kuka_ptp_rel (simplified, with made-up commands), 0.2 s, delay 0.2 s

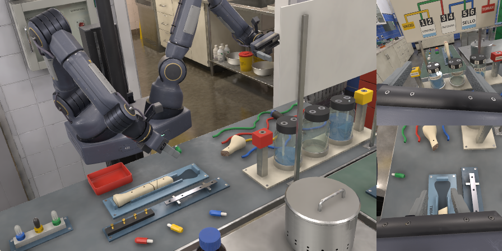R joints -16 34 -9 111 -140 -42 -116, 416 -12 121, -4 65 -76, 100 6 0, 46. L joints 65 6 -20 113 90 85 25, 318 544 299, 100 -4 -8, -6 -96 -28, 110. Torso joints 537. Base. Camera 1340 -429 741, -78 41 -47, 51 86 -9

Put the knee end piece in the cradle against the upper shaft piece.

R: PTP_REL {A1 -5.43, A2 4.15, A3 1.34, A4 -3.91, A5 -0.15, A6 0.92, A7 4.24}
